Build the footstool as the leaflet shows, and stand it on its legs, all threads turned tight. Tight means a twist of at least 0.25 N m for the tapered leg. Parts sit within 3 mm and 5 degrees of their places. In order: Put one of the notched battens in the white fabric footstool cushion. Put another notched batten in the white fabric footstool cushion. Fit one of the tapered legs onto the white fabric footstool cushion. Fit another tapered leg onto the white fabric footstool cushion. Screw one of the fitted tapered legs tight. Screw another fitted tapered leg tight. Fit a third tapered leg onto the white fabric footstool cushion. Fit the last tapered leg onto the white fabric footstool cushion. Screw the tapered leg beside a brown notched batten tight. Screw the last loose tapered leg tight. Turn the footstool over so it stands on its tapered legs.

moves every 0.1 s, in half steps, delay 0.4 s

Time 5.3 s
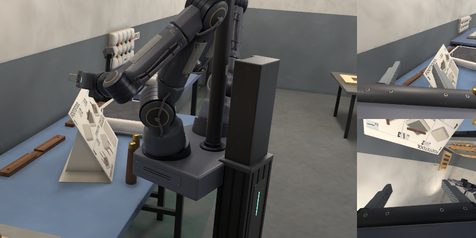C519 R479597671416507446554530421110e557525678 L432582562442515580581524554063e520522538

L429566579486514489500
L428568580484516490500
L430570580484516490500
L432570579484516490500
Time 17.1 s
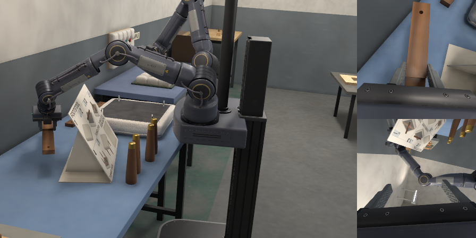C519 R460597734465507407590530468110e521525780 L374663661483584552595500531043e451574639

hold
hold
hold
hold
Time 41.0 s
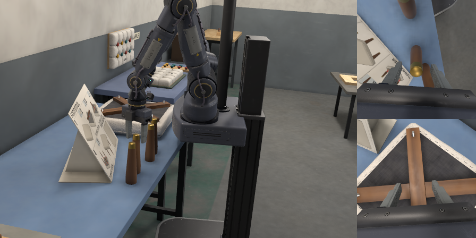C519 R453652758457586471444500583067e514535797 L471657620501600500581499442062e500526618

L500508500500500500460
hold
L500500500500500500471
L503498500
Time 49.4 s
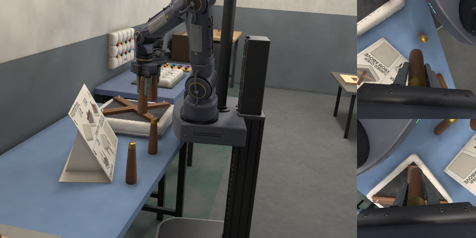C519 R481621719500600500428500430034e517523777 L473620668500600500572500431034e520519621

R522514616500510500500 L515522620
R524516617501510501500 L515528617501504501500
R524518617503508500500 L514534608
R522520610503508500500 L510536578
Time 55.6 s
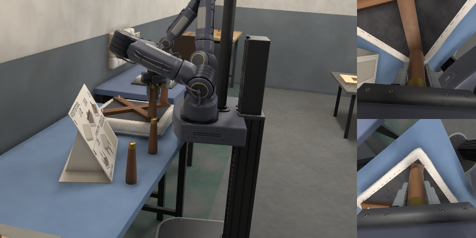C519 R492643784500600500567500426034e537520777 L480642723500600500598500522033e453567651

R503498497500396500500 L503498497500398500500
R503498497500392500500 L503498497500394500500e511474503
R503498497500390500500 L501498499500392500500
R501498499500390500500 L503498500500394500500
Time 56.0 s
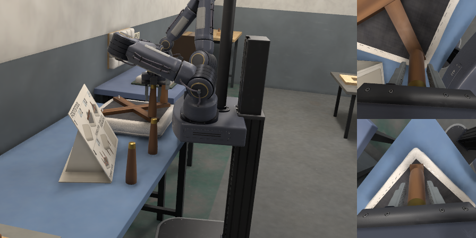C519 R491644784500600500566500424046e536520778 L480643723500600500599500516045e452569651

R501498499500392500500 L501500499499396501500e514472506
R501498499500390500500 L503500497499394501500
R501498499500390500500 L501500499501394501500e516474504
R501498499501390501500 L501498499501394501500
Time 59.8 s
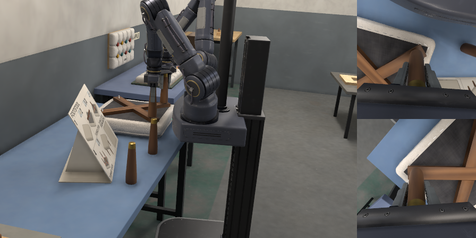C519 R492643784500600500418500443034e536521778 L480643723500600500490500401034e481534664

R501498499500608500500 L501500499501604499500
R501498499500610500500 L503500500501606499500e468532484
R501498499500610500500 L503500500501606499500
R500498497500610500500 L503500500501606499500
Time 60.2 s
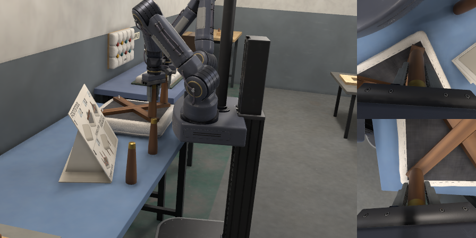C519 R492644784500600500402500518034e536521778 L480643723500600499424500435034e473539660

R501498499500608500500 L503500500501604499500e470532487
R501498499499612501500 L503500500501608499500
R500498497499612501500 L503500500500608497500
R500498497499608501500 L503500500499604499500e475536491
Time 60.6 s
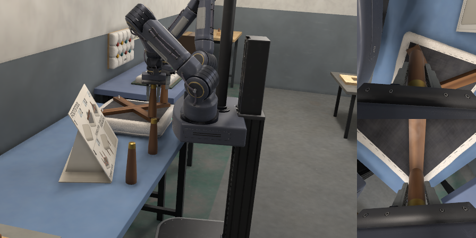C519 R492644784500600500443500582034e536521778 L480643723500600499400500504034e468544657

R500498497499608501500 L504500499499604499500
R500498497499612501500 L504500499499608499500
R501498499499612501500 L504500499499608499500
R501498499500610503500 L504500499499606499500e479536496
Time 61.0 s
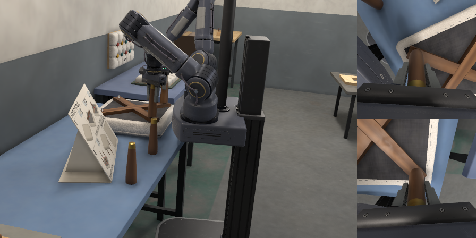C519 R492644784500600500525500597034e536520778 L480643723499600500436500577034e461552654

R500498497500610503500 L504500499499606499500
R500498497499610501500 L504500499499606499500
R501498499499610501500 L504500499499606499500e483534497
R501498499500608503500 L503500497499604499500
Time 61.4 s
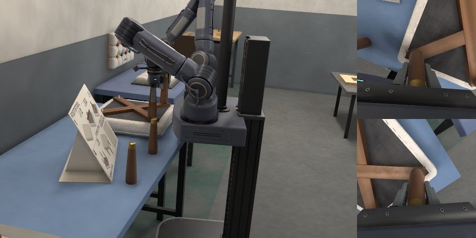C519 R492644784501600500580500560034e536520778 L480643723499600500496500600034e458557653

R501498499501608501500 L503500497499604499500
R501500499501610501500 L503500497500606500500e489528497
R501500499501602501511 L503500497500600500511
R501498499501568501500 L503500497500568500500
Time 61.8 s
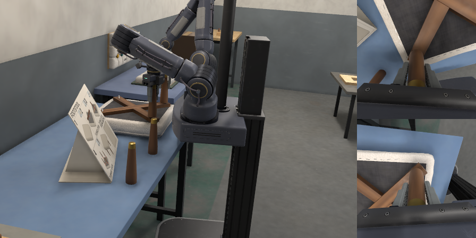C519 R492644784501600500599499485034e536520778 L480643723500600500566500575034e455563652

R501498499501526501500 L503500497500526500500
R501500499501468501500 L503500497500468500500e501498501
R503500497500420500500 L501500499500422500500
R503498497500396500500 L501498499500398500500
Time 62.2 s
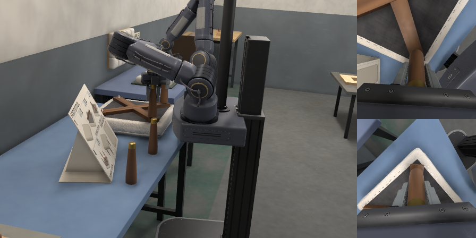C519 R492644784501600500556499417034e536520778 L480643723500600500600500505036e452570652

R503498497500390500500 L501498499500392500500e511472503
R501498499500390500500 L501498499500396500500
R501498499500390500500 L501500499499396501500
R501498499501392501500 L501498499499396501500e514472506
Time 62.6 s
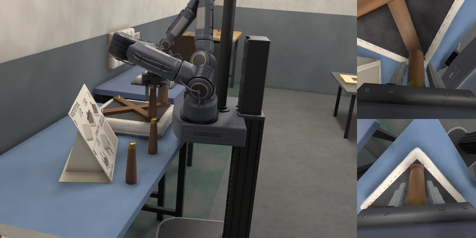C519 R491644784500600500572500430045e536520778 L480644723500600500597500524045e453569652

R503498497501392501500 L503498497500394500500
R503498497501390499500 L503498497501394501500
R501498499501390499500 L501498499501394501500e518470504
R501500499500392500500 L501498499500396500500
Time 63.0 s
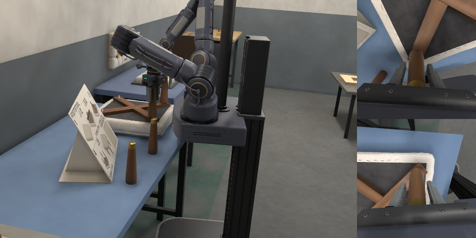C519 R491644784500600500600500501045e535520778 L480644723500600500554500584045e455562653

R501500499500390500500 L500500497500394500500
R501498499500388500500 L501498499500392500500e520470509
R501498499500390500500 L503500497500392500500
R501498499501392501500 L503498497500394500500
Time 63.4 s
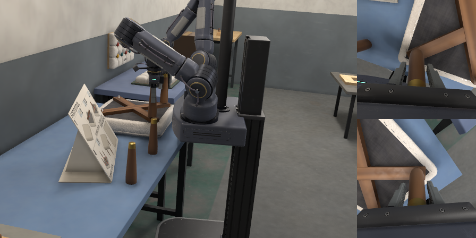C519 R492644784500600500571500571045e536520778 L480643723500600500482500598045e459556654

R501498499501390501500 L501498499500394500500e524472510
R504498499503390500500 L503498500500394500500
R503498497501390499500 L501500499500394500500
R503498497501390499500 L501498499500394500500
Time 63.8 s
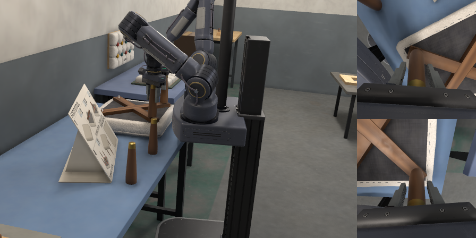C519 R491644784500600499501501600045e536520778 L480644723500600500420500560045e463550655

R501498499500390500500 L501498499500396500500e525476511
R501500499500390500500 L503498497500394500500
R501498499500390500500 L503500497500394500500
R501498499500390500500 L501498499500394500500
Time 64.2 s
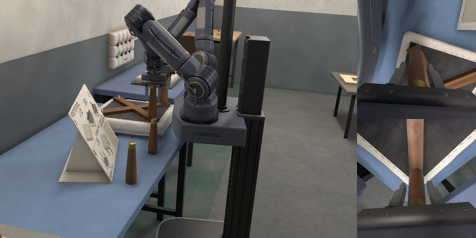C519 R492644784500600500430500572045e536521778 L480644723500600500401500488045e468544658

R501498499501388501500 L501498499499392501500e530478516
R501498499501388501500 L501498499499392501500
R501498499500390500500 L503500497501394501500
R501498499500392500500 L503498497501396501500
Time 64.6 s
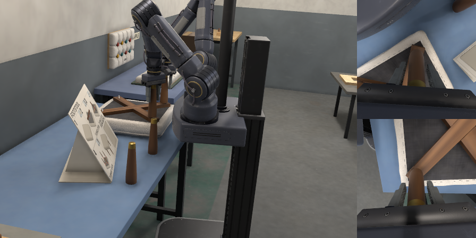C519 R492644784501600500400501504045e536521778 L480644723501600500435500424045e474538660

R503500497500398500473 L503498497500402500473
R503498497501428501500 L500498500500432500500
R503498497500464500500 L500500497500466500500
L501500496
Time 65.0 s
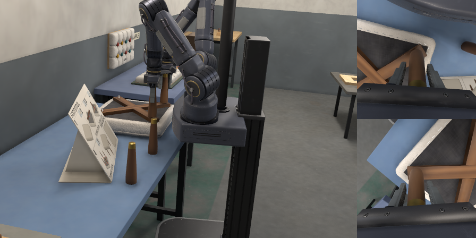C519 R492644784500600500427500431045e536521778 L480644723500600500505500400045e481534664

hold
hold
hold
hold
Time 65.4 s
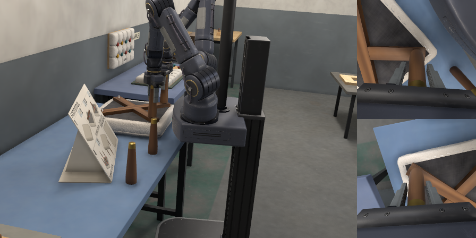C519 R492644784500600500471500404035e536521778 L480644723500600500552500415045e486531667

hold
hold
hold
R501498499500542500500 L501498499500542500500e480508489
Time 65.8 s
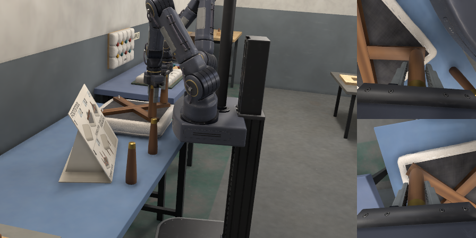C519 R492644784500600500471500404034e536521778 L480644723500600500553500415035e486531667

R501500499500586500500 L501498499500584500500
R500500497500610500500 L503498497501606499500
R501500499500610500500 L503500497501604499500
R501500499500608500500 L501500499500604500500e463524480
R501500499500610500500 L501500499500608500500
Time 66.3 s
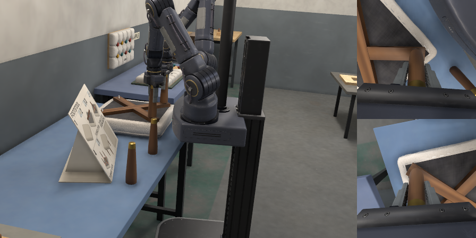C519 R492644784500600500454500411034e536521778 L480644723500600500536500407034e483532665

R501500499500612500500 L503500497501608499500
R501500499500610500500 L503500497501606499500
R501500499500608500500 L503500497500604500500
R501500499500610500500 L503500497500606500500e466530483
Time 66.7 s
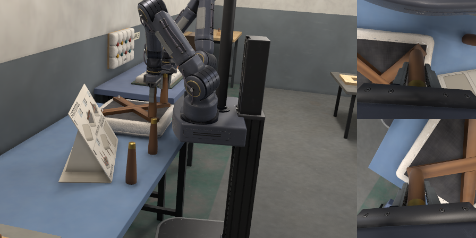C519 R492644784500600500405500469034e536521778 L480644723500600500463500407034e476537662

R501500499500610500500 L503500497499604499500
R501500499500610500500 L501500499499604499500
R501500499500610500500 L503500497499606499500
R501500499500608500500 L503500497501606499500e472534486
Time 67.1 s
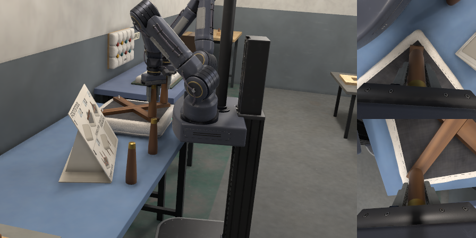C519 R492644784500600500407500536034e536521778 L480644723500600500413500450034e472540659

R501500499500610500500 L503500497500606497500
R501500499500610500500 L503500497499604499500
R501500499499610501500 L503500497499606499500e476534493
R501500499500610503500 L501500499499608499500
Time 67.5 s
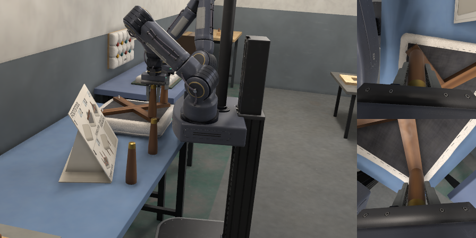C519 R492644784500600500459500591034e535520778 L480644723499600500402500522034e466546657

R501500499500612500500 L503500497499608499500
R501500499499612501500 L503500497499606499500e480534494
R501500499499612501500 L501500499499608499500
R500500497501608501500 L501500499500606500500
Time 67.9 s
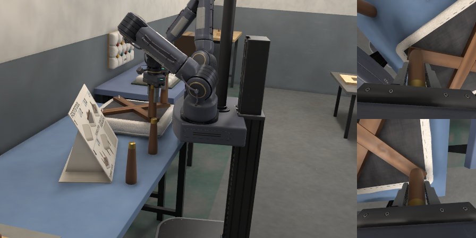C519 R492644784500600500534500594034e535520778 L480644723500600500443500582034e461553654

R500500497499608501500 L501500499500606500500e483532497
R500500497499610501500 L501500499500606500500
R500500497499612501500 L501500499500608500500e484534499
R500500497501612501500 L501500499500608500500
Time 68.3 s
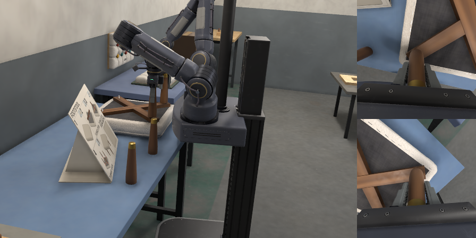C519 R492644784500600500591500542034e535520778 L480644723500600500515500599034e457559653

R500500497501612501500 L501500499500606500500
R500500497500604503511 L501500499500600500511e490528499
R500500497500570503500 L501500499500568500500
R500500497500528503500 L501500499500528500500
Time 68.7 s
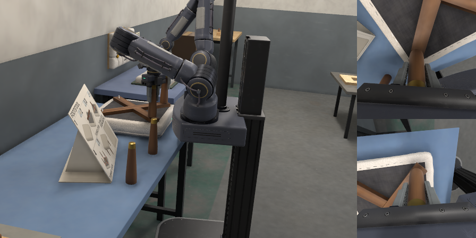C519 R492644784501600500595499468034e535520778 L480644723500600500578500562034e454566652

R503500497500468500500 L504500499500470500500
R504498499500420500500 L504498499500422500500e507480501
R504498499501396501500 L503498497501398501500
R501498499501392501500 L501498499501394501500e510474501
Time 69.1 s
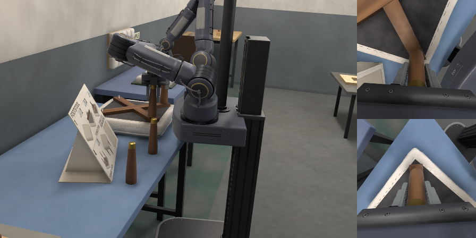C519 R491644784500600500553500416042e535521777 L480644723500600500600500502038e452571652

R501498499501388499500 L503500497500392500500
R501498499501390499500 L501498499500396500500
R501498499500388500500 L501498499500394500500e514472503
R503498497500390500500 L501498499500394500500
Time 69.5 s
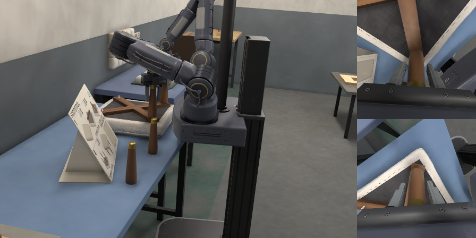C519 R492644784500600500583500445045e535520777 L480644723500600500591500542045e453567652

R501498499500392500500 L501500499500394500500
R501498499500390500500 L501498499500392500500e517470506
R501500499500390500500 L503498497500394500500
R503500497501390499500 L503500497500396500500
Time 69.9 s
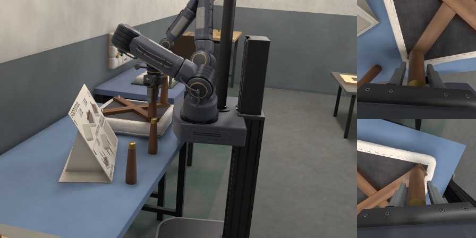C519 R491644784500600500596500529045e535520778 L480644723500600500529500596045e456560653

R503498497503390500500 L501500499499394501500e520470509
R501498499501390501500 L501498499500394500500
R501498499500392500500 L501498499500396500500
R501498499500392500500 L503498497500396500500e523472509
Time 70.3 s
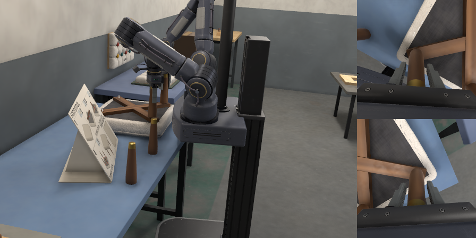C519 R491644784500600499556500583045e535520778 L480644723501600500464500593045e459555654

R501498499500392500500 L501498499500394500500
R501498499500392500500 L501500496500396500500
R503498497501388499500 L501498499500394500500e527472513
R503500497503392500500 L501498499499396501500
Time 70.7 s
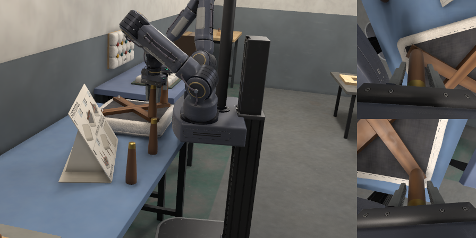C519 R491644784500600500481500598045e535521778 L480644723501600500410501543045e464549656

R501500499501392501500 L501498499499394501500
R501498499500390500500 L501500499501394501500e528476514
R501498499500390500500 L503500497501394501500
R501498499500390500500 L501500496500394500500
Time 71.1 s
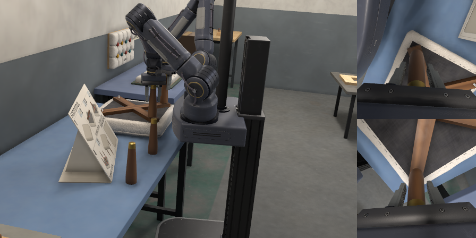C519 R492644784500600500418501557045e535521778 L480644723501600500405501470045e469543658

R501498499500390500500 L501498499500394500500
R501498499500388500500 L501498499500394500500e530480516
R503498497501390501500 L501498499500396500500
R503498497501396501473 L501498499501400501473
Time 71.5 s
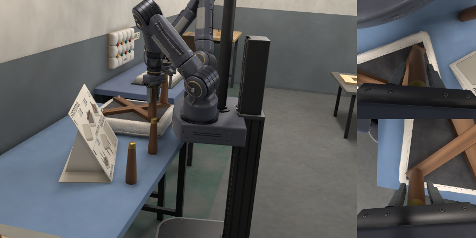C519 R491644784500600500401500483045e535521778 L480644723500600500451500413045e475537661

R503498497501428501500 L503498497501430501500
R501498499500468500500 L503498497500468500500
R501498499500490500500 L501500499500490500500
L501500499
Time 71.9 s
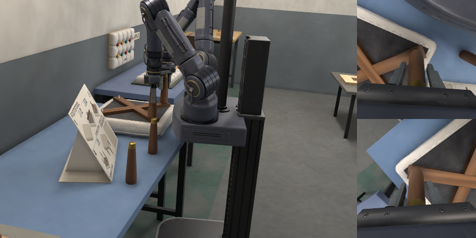C519 R491644784500600500450500414045e536521778 L480644723500600500532500405045e484532666

hold
hold
hold
hold
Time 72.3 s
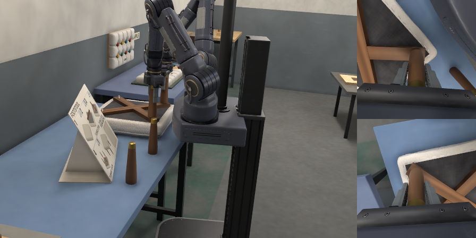C519 R492644784500600500471500404034e536521778 L480644723500600500553500415034e485531667

R503500497500544500500 L501500499500542500500
R503500497500586500500 L501500499500584500500
R503500497500608500500 L501500499500606500500
R503500497500612500500 L501500499500608500500
R503500497500610500500 L501500499500606500500e460526480
R503500497500610500500 L501500499500606500500
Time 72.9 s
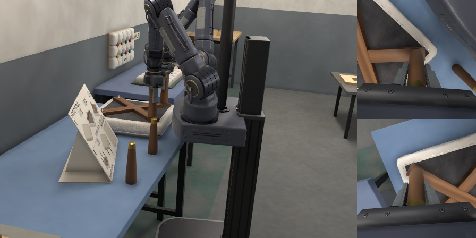C519 R492644784500600500454500411034e536521778 L480644723500600500537500407034e485532666

R501500496499610501500 L501500499499608499500
R501500496499612501500 L501500499499608499500
R501500496499610501500 L501500499500604500500
R500500497499610501500 L501500499501604499500e468530484
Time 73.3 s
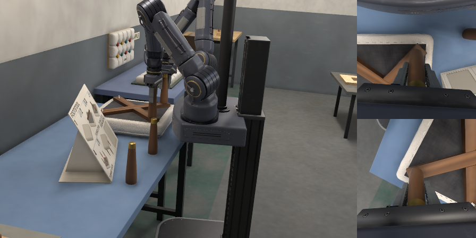C519 R492644784500600500402500478034e535521778 L480644723500600500455500411034e476537662

R500500497499610501500 L501500499501606499500
R500500497499610501500 L501500499501608499500
R500500497499610501500 L503500500501608499500e469534486
R500500497500608503500 L503500500501604499500
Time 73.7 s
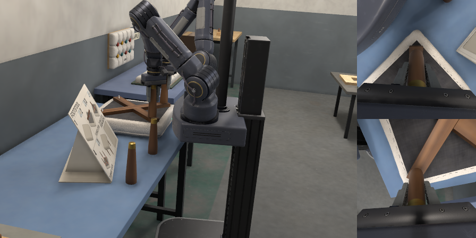C519 R492644784501600500415500553034e535521778 L480644723500600499406500465034e470542659

R500500497500612503500 L503500500500608497500
R500500497500610503500 L503500500499606499500e473536490
R500500497499612501500 L503500500499606499500
R500500497499610501500 L504500499500606497500
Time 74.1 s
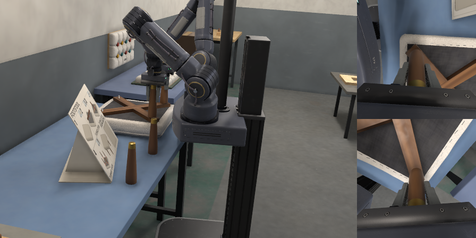C519 R492644784501600500468500595034e535520778 L480644723500600500405500531034e466546657

R500500497499610501500 L504500499500606497500
R500500497499610501500 L504500499499606499500e479534493
R500500497499610501500 L504500499500606500500
R501500499499612501500 L503500497500608500500
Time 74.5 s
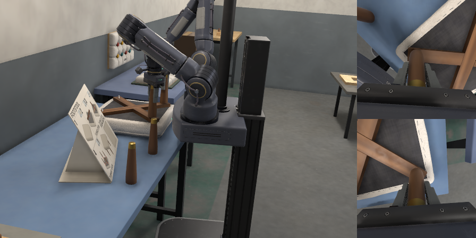C519 R492644784500600500544500590034e535520778 L480644723499600500451500587034e461553655

R501500499499610501500 L503500497499606499500e483532497
R501500499500610503500 L503500497499608499500
R501500499501608501500 L503500497500604500500
R501500499501612501500 L503500497500608500500e487530496
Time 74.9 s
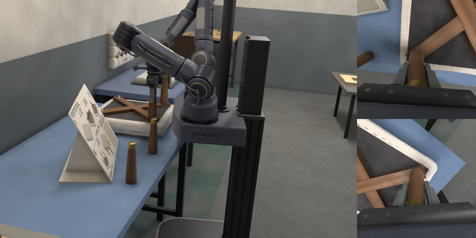C519 R492644784501600500594499534034e535520778 L480644723500600500524500597034e457559653

R501500499500608503500 L503500497500604500500
R501500499500604503511 L503500497500602500511e487532496
R501500499501570501500 L503500497500568500500
R501500499501528501500 L503500497500528500500
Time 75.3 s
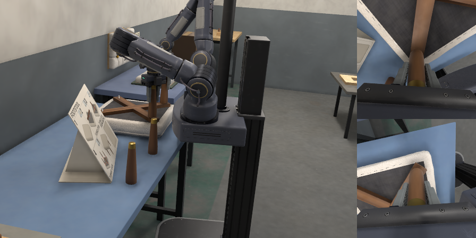C519 R492644784501600500591499458034e535520778 L480644723500600500584500555034e454565652

R501500499501468501500 L503500497500468500500
R503498497500420500500 L501500499500422500500
R501498499500394500500 L501498499500398500500e510476504
R501498499500392500500 L501498499500394500500
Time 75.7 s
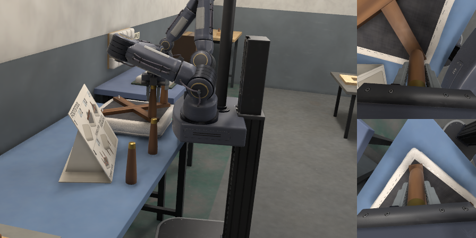C519 R491644784500600500551500414041e535520777 L480644723500600500600500499036e452571652

R501500499500390500500 L501500499500392500500
R501498499501390501500 L501500499500394500500e513474504
R501498499501390501500 L501498499500396500500
R501498499500390500500 L501498499500394500500
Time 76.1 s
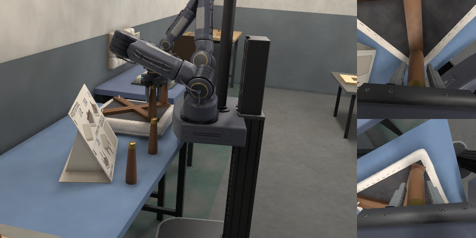C519 R492644784500600500589500454045e535520777 L480644723500600500586500551045e453567652

R503498497501390499500 L501498499499394501500e516472507
R501498499501392499500 L501498499499394501500
R501498499500392500500 L503498497501396501500
R501500499500390500500 L503498497501394501500e520470506
